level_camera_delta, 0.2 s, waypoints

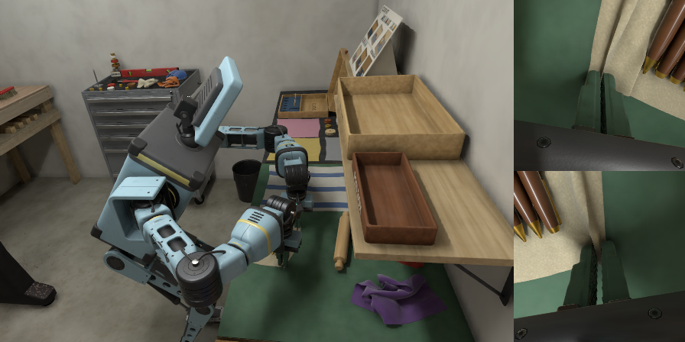R 17 816 789, -1 100 0, 93 1 -37, 7. L 81 817 969, 1 100 0, -98 1 22, 2. Base. Camera 833, -4 52 86, 100 8 0

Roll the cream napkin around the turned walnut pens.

R530500502500489500501 L512500507500500500498 B500500500
